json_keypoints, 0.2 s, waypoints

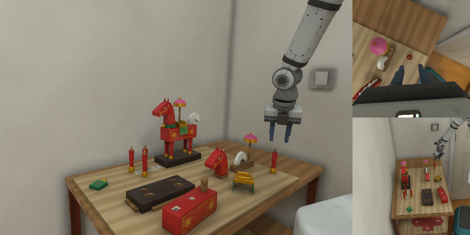R 490 -122 978, 23 -22 -95, -69 -73 0, 38. Camera -80 515 1177, 91 -38 -17, -38 -92 2
{"arm": {"points": [462.3, -95.1, 1092.3, 509.5, -100.6, 978.4, 470.1, -142.5, 978.6]}}

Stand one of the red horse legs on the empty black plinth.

{"arm": {"points": [470.0, -100.5, 1072.8, 516.9, -107.1, 959.3, 480.5, -146.4, 959.2]}}
